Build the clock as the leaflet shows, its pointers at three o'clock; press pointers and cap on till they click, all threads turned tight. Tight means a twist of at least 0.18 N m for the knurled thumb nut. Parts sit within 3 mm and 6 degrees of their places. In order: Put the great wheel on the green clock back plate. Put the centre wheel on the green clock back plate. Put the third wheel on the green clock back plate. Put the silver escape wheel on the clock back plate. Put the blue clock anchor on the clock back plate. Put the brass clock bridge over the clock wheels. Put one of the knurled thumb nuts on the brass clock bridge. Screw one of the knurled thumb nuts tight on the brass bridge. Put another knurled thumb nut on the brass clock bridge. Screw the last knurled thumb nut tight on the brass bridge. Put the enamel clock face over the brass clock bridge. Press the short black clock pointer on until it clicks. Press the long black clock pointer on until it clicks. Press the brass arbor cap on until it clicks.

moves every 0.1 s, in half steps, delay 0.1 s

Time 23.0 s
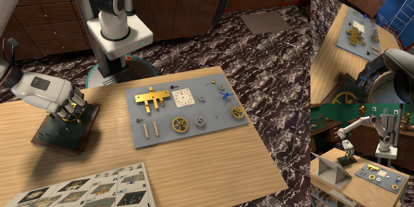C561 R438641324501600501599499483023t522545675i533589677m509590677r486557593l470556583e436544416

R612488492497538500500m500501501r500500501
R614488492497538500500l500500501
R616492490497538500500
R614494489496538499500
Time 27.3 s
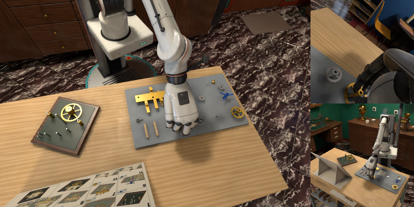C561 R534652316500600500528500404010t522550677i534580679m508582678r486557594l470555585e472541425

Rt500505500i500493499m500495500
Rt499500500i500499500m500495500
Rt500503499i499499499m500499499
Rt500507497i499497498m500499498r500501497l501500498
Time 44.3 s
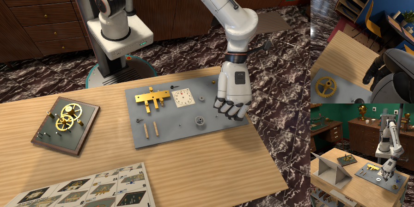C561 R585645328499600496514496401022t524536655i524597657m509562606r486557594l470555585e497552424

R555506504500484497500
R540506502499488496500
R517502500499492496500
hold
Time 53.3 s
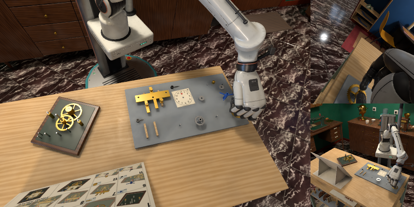C561 R596654330501600496523496403000t524550655i526578657m509562595r486559584l470558576e503558421

hold
Rl500500501
hold
Rt501505498i501495498m500500499l501500500
R499492501t501506498m500501497r499501498l501501498
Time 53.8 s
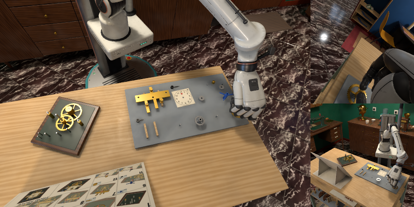C561 R596654330501600496523496403000t524550655i526578657m509562595r486559584l469558577e503558421

R499482501i501494497m500501496r500501497l500501497
R497460500t501505498i501495498r500501497
R496438499t500504498i500496498m500500499r500501499l501500500
R473432496500502500500m500500502r500500501
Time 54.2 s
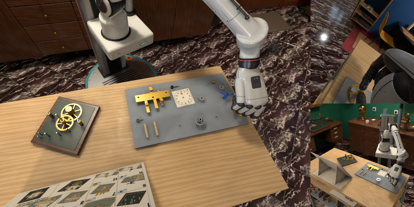C561 R596647330501600496523495403000t525550655i526578658m509563591r486560581l469559574e501556422

R441440495500504500500m500500501
R412456490500504500500t501504498m500500502l500499501
R397468486500506500500
R391482486501506501500t501505498i501495497
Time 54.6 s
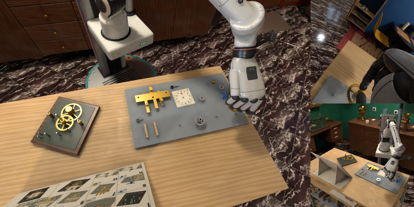C561 R579637327501600495520495402000t525550655i526578658m509563593r486559583l469558575e491547426

R391484486501506501500m500500499
R395488487501506501500t500506498i501494497m500500498r499501498l501501499
R394490486501506501500t500507497m500501497l500501498
R391490486501506501500i501493496r500501497l500501498
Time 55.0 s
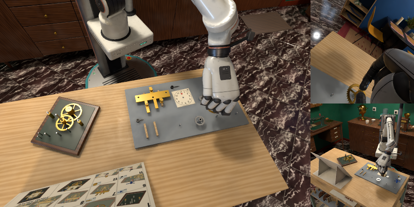C561 R553635324501600496515495401000t525550655i526578658m509564591r485560581l469559574e478540431

R392490487501506501500r500501498
R392494487501506501500m500500499
R392494487501508501500
R395494487499508501500
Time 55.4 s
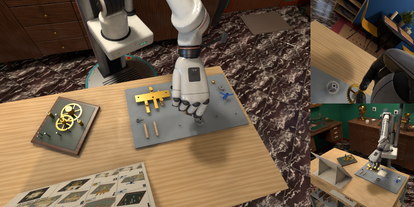C561 R533634321501600496511496401000t525550655i526578658m509564590r486561580l469559573e468536436

R392494487499506501500
R391496489501506501500
R392496487501506501500
R394498489500506503500
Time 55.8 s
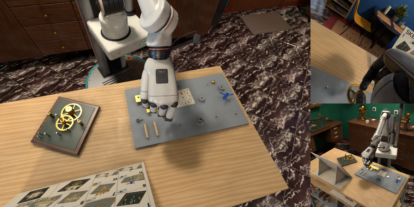C561 R508633317501600496506496400000t525550655i526578658m509564589r486561580l469559573e461534440

R394498489500506503500
R392498487499506501500
R392500487500508500500
R392500487
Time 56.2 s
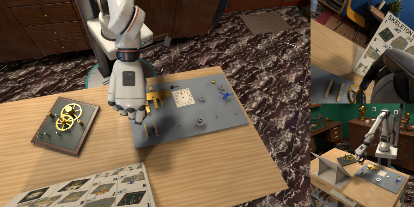C561 R484633314501600496502496400000t525550655i526578658m509564589r486561580l469559573e456533443

R394500489500506503500
R394500489500508503500
R394502489
R392504487499506501500
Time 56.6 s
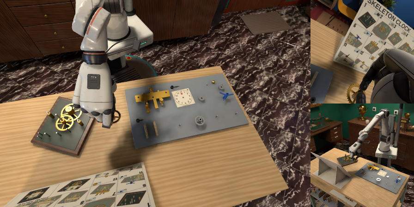C561 R464634311501600496498496400000t525550655i526578658m509564589r486561580l469559573e453533443

R392506487499508501500
R395506487
R394508489500506503500
R401510490500506503500
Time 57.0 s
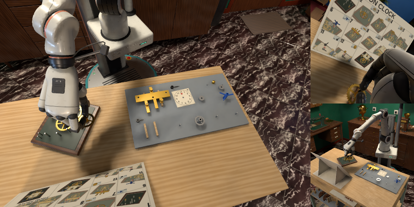C561 R441635308501600496494496400000t525550655i526578658m509564589r486561580l469559573e449534439

R416512491499506501500
R438518492
R462522496
R483518500500502503500
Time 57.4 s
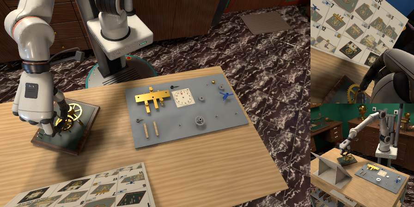C561 R427640306501600496491496400000t525550655i526578658m509564589r486561580l469559573e446535434

R496506501
Rl501501499
Rt500505498i501495497
Rt500504498i501496497m500500502r500500501l501499501
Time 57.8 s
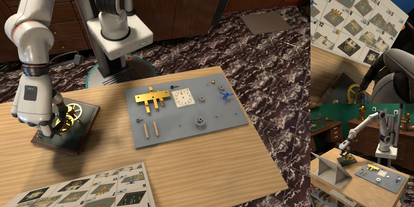C561 R427641306500600496490496401000t525550655i526578658m509564589r486561580l469560572e446535434

Ri501496498m500499503r500499503l501498503
Rm500499504r500499503
R503498503r500499502l501499502
hold
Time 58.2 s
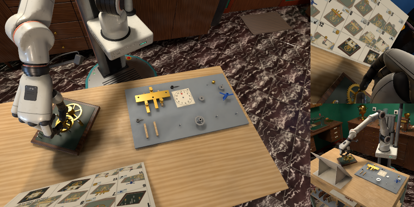C561 R427641306499600496490496401000t525550655i526578658m509563593r486560583l469558575e446535434

hold
R501498501
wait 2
R500500497500500503500
R499502496503500506500
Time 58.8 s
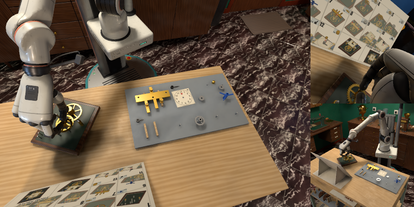C561 R427641306499600496490496401000t525550655i526578658m509563594r486559583l470557576e446535434

R501502496504500507500
R500502497503500506500
R500502497501500504500
R500502500
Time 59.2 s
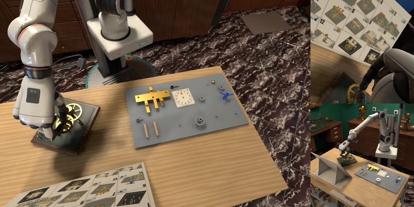C561 R427642305495600498491498400000t525550655i526578658m509563594r486559583l470557576e446536432

R501502501
hold
R500500503
R500500503
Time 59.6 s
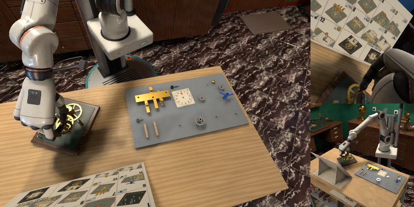C561 R427642305494600499491498400000t525550655i526578658m509563594r486559583l470557576e446536431

hold
R501500501
R501502501
R501506501
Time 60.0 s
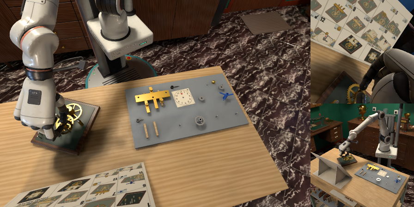C561 R427643305494600498491498400000t525550655i526578658m509563594r486559583l470557576e446536431

R499508501
R499508501
R501510501
R501510501
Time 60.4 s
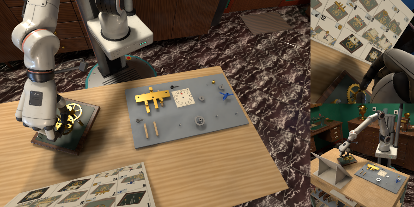C561 R427645305494600499491498400000t525550655i526578658m509563594r486559583l470557576e446536430

R501510501
R500510503
R500510503
R500510503
